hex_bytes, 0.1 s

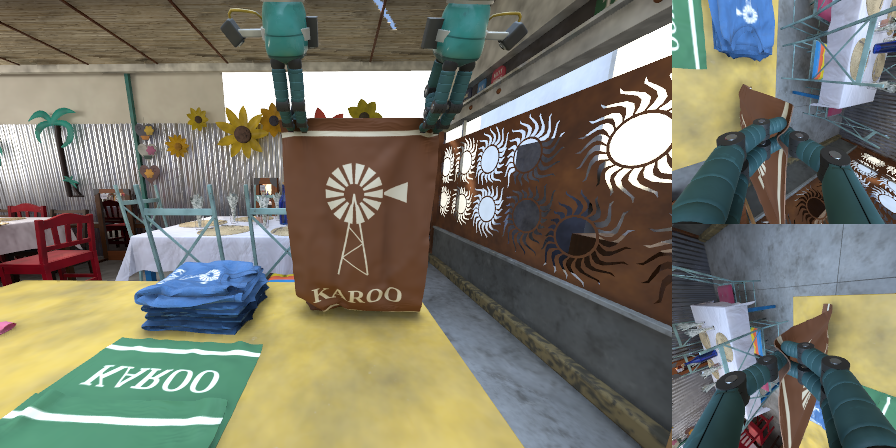R 163 -105 409, -1 80 60, 0 60 -80, 0, tips 0 -4 146, 12 5 147, -12 4 146. L -67 -108 409, 0 81 59, 1 -59 81, 0, tips 0 3 145, 12 -5 147, -12 -5 148. Base. Head 0 10. Camera 1099, 0 17 98, 100 0 0

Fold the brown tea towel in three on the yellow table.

7FF8627EA7EF8017FEFFF80080080080080080080080080080279D7EE8208007FFFFF800800800800800800800800800800800800800800
